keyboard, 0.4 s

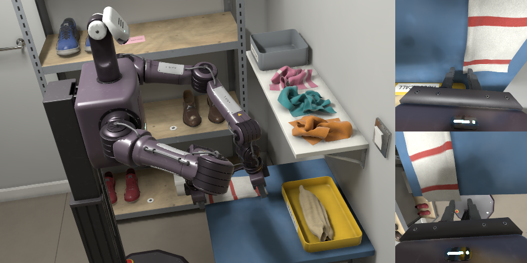R -93 1172 1241, 6 96 27, 9 26 -96, 30. L 132 1171 1274, 23 97 6, -7 -4 100, 30. Base. Camera 1207, -5 57 82, 100 9 0

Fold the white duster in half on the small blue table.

R> a4 r18 s4 i1 e6 l1 L> a12 r20 w1 e6
